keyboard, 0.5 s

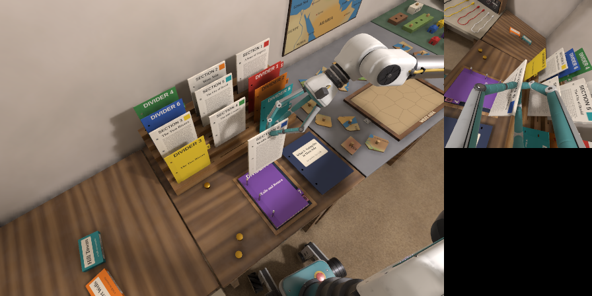R 93 588 431, -73 63 -26, -41 -10 91, 0, tips 0 -8 198, 3 4 199, -4 4 199. Base. Camera 1607, -7 84 54, 100 9 0

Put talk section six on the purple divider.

> f24 thumb 0 -24 10 index 27 18 17 middle -28 17 17
